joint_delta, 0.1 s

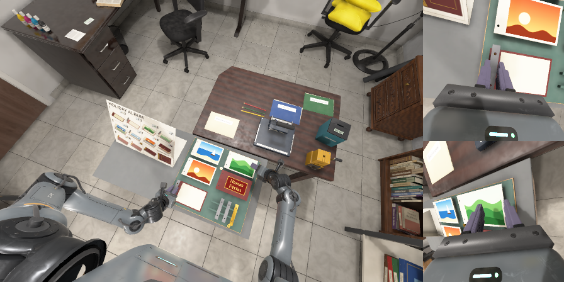R joints 2 -1 8 70 -38 -45 -149, 483 -153 68, 37 41 -83, -1 -90 -44, 44. L joints 9 49 -103 101 50 -44 -121, 207 237 63, 55 -1 -84, -2 -100 0, 17. Torso joints 631. Base. Camera 212 20 978, 34 13 -93, 35 -94 0

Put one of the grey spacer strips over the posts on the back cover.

L499498501493495503506483 B500500500
